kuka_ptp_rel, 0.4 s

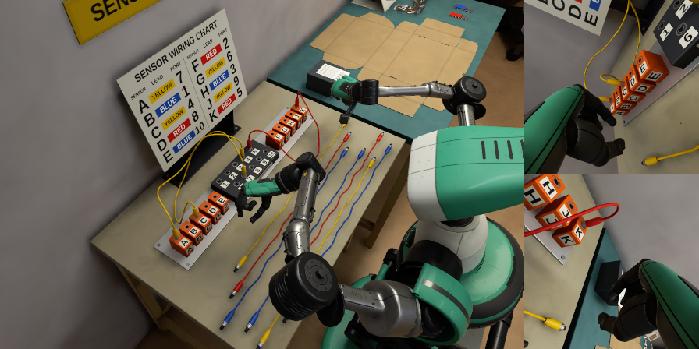R joints 130 74 -99 122 -131 95 -141, 537 -382 969, 2 -57 -82, 99 -13 11, 10, tips 15 29 124, 15 65 125, 6 43 74, -10 40 66, -22 39 60. L joints 145 36 -115 116 68 -101 72, 540 196 969, 1 57 -82, -97 -20 -15, 10, tips 15 -29 124, 15 -64 125, 7 -44 74, -10 -40 66, -21 -39 60. Torso joints 130. Base. Camera 224 624 1805, 34 -53 -78, -83 -55 2

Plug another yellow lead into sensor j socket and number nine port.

R: PTP_REL {A1 -4.43, A2 2.25, A3 -4.16, A4 5.51, A5 -8.04, A6 -0.31, A7 -3.38}
R: GRIP(10.7)
L: PTP_REL {A1 -1.18, A2 6.52, A3 -6.46, A4 8.47, A5 -7.08, A6 1.72, A7 -7.44}
L: GRIP(10.1)
